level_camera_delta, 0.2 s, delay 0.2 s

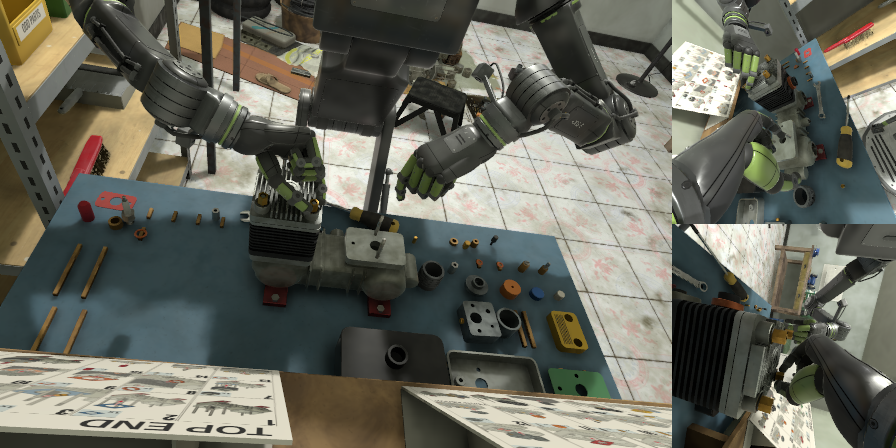R 45 442 428, 57 54 -61, 75 -5 66, 3, tips 13 36 124, 16 62 124, 7 45 63, -10 42 56, -22 41 51. L 233 480 519, 0 100 0, 95 0 30, 39, tips 15 -10 124, 15 -84 125, 7 -43 74, -10 -40 66, -21 -39 60. Base. Camera 662, 13 74 66, 98 -18 0

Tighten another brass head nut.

R500499501511487516501t502499500i499502501m499499512r500498510l501498508 L499500500t500501501i500500500m500500499r500500499l500500500 B500500500
